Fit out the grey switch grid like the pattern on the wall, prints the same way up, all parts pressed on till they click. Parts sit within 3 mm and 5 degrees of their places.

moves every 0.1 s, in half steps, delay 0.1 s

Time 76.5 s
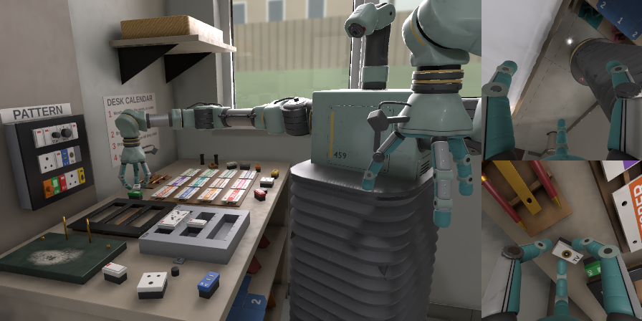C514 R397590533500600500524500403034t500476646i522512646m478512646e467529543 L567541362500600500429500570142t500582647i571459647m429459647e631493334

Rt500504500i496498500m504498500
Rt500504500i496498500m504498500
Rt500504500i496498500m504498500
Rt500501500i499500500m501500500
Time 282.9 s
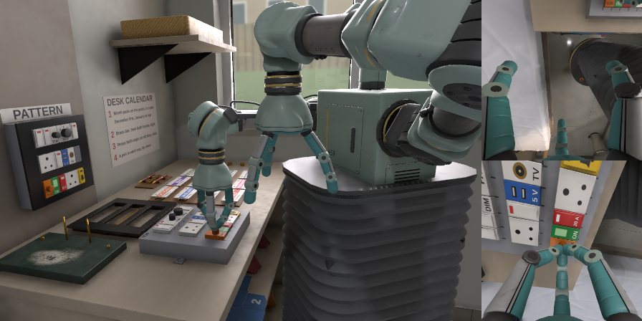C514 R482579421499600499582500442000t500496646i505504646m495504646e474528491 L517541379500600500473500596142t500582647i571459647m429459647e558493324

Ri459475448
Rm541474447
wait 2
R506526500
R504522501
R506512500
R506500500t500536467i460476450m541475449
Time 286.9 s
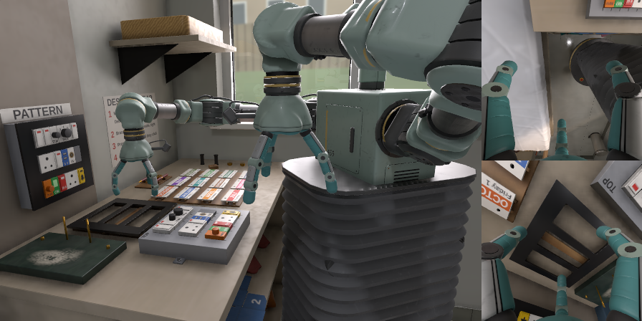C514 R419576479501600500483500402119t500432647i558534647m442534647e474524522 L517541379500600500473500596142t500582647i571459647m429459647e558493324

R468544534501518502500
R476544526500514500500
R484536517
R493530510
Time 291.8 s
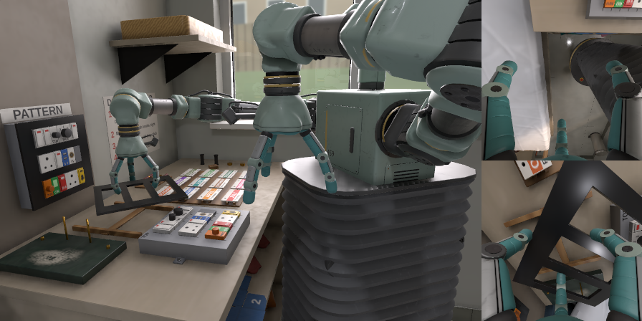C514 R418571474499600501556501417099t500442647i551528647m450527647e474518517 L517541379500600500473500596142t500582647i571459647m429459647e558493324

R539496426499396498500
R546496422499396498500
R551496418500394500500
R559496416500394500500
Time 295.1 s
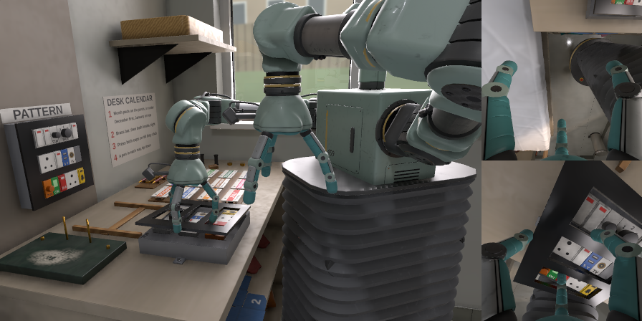C514 R466578427496599489527512596100t500443647i551529647m450529647e473520504 L517541379500600500473500596142t500582647i571459647m429459647e558493324

hold
hold
hold
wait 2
R501496504
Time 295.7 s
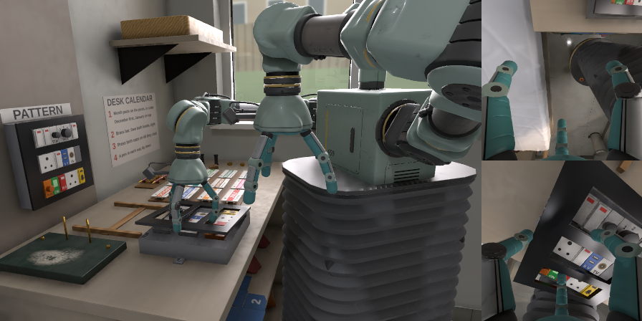C514 R466578427496599488527512596100t500443647i551529647m450529647e473520504 L517541379500600500473500596142t500582647i571459647m429459647e558493324

hold
hold
R502496501
hold
R504496499500498500500
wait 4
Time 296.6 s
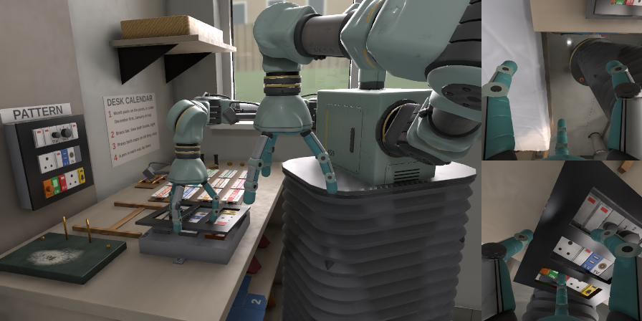C514 R466578426497599488526512596100t500443647i551529647m450529647e473520503 L517541379500600500473500596142t500582647i571459647m429459647e558493324

R502498501502502499500
R502500501t500508500i478493498m522493498
R502502501
R502506501
R501508502
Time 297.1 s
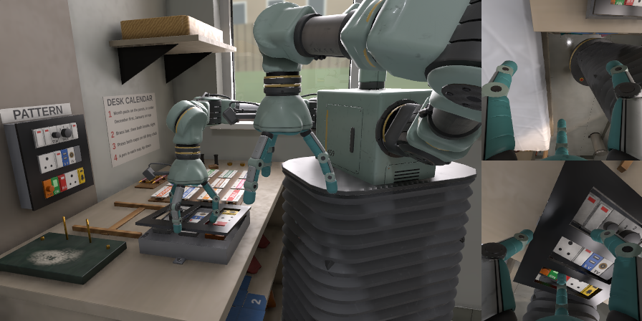C514 R466579426497599489527511596100t500443647i550529647m450529647e473520503 L517541379500600500473500596142t500582647i571459647m429459647e558493324

R501508502
hold
hold
hold
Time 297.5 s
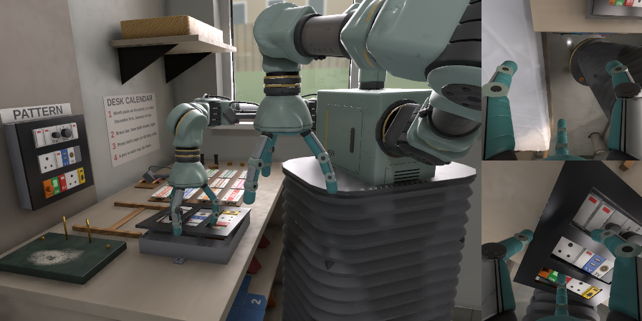C514 R466580426497599489527511596099t500443647i550529647m450529647e473521503 L517541379500600500473500596142t500582647i571459647m429459647e558493324

hold
R502496501t500521498i463485493m537484493
R504498499498500501500t500523498i464483493m536483493
Rt500507500i488494500m512494500
R502498499t500497500i501500500m499501500
Rt500496500i502501500m498501500
Rt500496500i503502500m497502500
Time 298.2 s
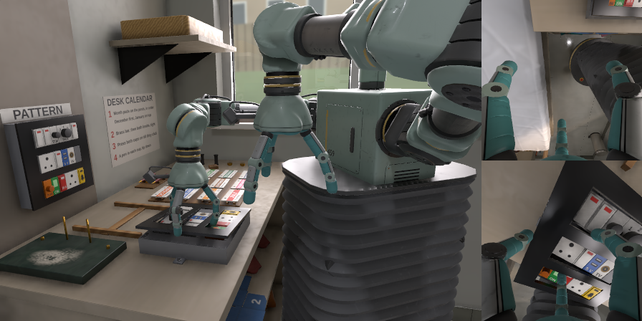C514 R466580426497599489527512596103t500441647i552530647m448530647e473521503 L517541379500600500473500596142t500582647i571459647m429459647e558493324

Rt500495500i503502500m497502500
Rt500495500i504503500m496502500
Ri502502500m497501500
hold
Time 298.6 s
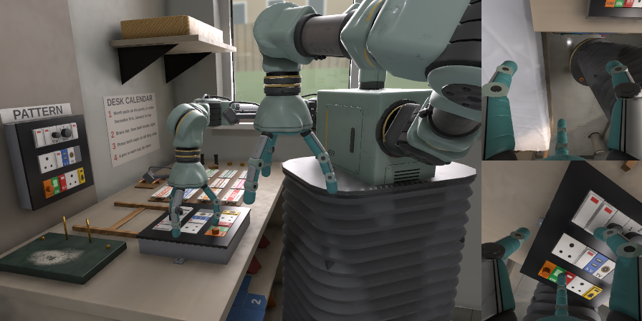C514 R466580426497599488527512596113t500436647i556532647m444532647e473521503 L517541379500600500473500596142t500582647i571459647m429459647e558493324

hold
R502494501t500507500i497498500m503499500
R503480503t500514500i490494500m509495500
R502464508501504498500m509495500
R503456524505520496500i490494500m509495500
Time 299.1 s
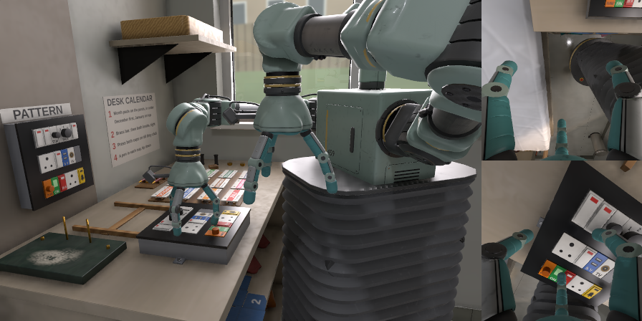C514 R466578426497599489527512596094t500447647i548528647m451528647e473520503 L517541379500600500473500596142t500582647i571459647m429459647e558493324

R502462543508542493500i496498500m509495500
R505484567512566492500t500502500i496498500m504498500
R505506580514580492500t500504500i496498500m504498500
R505524574515572494500t500508499i483490497m515491497
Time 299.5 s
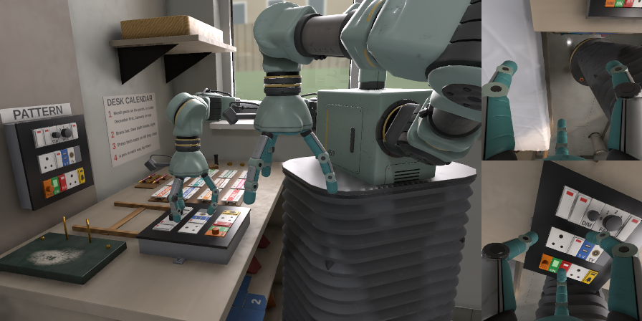C514 R466575434498600495553506585082t500451647i543525647m458524647e473517507 L517541379500600500473500596142t500582647i571459647m429459647e558493324

R504532555511552495500t500502500i498499500m502499500
R503526532508530498500i502501500m498501500
R503514516504514499500t500498500
hold
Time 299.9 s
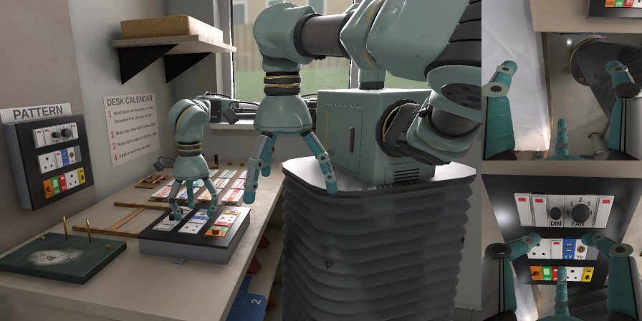C514 R467579441500600500571500571076t500453647i539523646m461523647e473520511 L517541379500600500473500596142t500582647i571459647m429459647e558493324

hold
hold
R501508502
R501518502
R501526502
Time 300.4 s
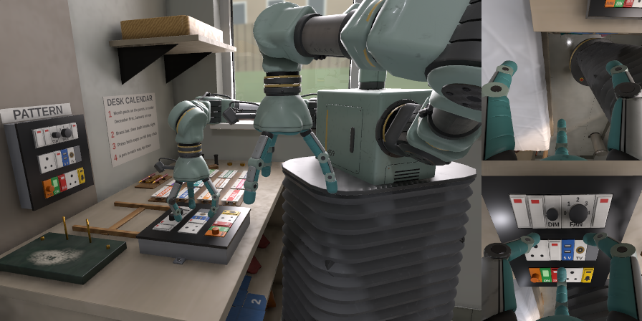C514 R467580441500600500571500570077t500453647i540523646m460523647e473520511 L517541379500600500473500596142t500582647i571459647m429459647e558493324

R502530499
R502530499
R502532501
R501532502
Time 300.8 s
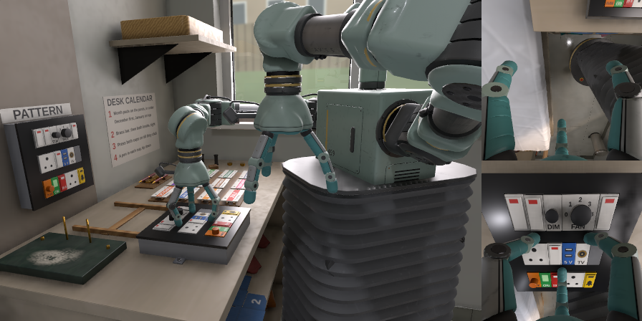C514 R467583441500600500571500570078t500453646i541524646m461524646e473522511 L517541379500600500473500596142t500582647i571459647m429459647e558493324

Ri499499501
hold
Ri498499502m498499502
Ri498498502m498498502
Rm498498503
R501528504t500497501i500499502m496499503
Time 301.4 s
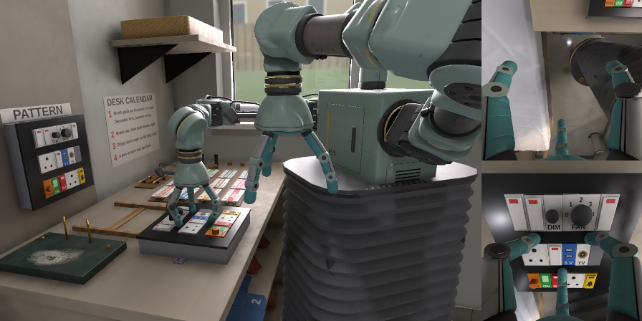C514 R467583441500600500571500570078t500454646i541525646m461524645e473522510 L517541379500600500473500596142t500582647i571459647m429459647e558493324

R501516504m495499503
R501498504t500494500i502500502m493500502
R502468506t500491500i505501502m490502502e501486504
R503436512i506502502m488503502e503466510
